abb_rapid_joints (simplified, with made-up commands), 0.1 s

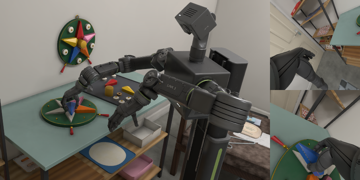R joints 42 58 -49 107 41 -69 48, 548 -288 75, 0 0 -100, 100 -8 0, 35, tips 12 13 104, 19 58 105, 5 63 105, -9 36 47, -18 35 43. L joints 134 60 -118 142 74 -74 83, 408 179 258, 0 0 -100, -100 0 0, 81, tips 13 10 103, 18 -89 104, 3 -90 105, -11 -90 102, -24 -88 86. Torso joints 700. Base. Camera 684 1003 831, -31 -84 -44, -95 30 10
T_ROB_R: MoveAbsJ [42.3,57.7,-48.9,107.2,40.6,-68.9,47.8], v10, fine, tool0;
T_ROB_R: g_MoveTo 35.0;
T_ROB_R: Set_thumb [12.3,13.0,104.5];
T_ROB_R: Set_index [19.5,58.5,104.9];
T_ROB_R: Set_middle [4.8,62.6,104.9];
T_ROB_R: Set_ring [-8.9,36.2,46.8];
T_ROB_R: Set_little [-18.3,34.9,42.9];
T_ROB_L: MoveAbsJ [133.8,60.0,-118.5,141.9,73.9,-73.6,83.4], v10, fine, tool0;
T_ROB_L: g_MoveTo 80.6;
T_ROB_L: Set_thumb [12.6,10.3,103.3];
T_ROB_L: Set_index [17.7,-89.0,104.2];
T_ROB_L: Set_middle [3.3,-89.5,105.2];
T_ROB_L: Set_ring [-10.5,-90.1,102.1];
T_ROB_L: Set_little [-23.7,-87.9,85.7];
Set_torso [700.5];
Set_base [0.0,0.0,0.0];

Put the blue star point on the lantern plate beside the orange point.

T_ROB_R: MoveAbsJ [41.2,56.7,-49.5,105.8,39.4,-66.5,47.3], v100, fine, tool0;
T_ROB_R: g_MoveTo 19.9;
T_ROB_R: Set_thumb [13.7,27.8,101.6];
T_ROB_R: Set_index [18.8,52.0,103.8];
T_ROB_R: Set_middle [4.6,56.6,103.5];
T_ROB_R: Set_ring [-8.6,36.0,46.8];
T_ROB_R: Set_little [-17.8,34.4,43.4];
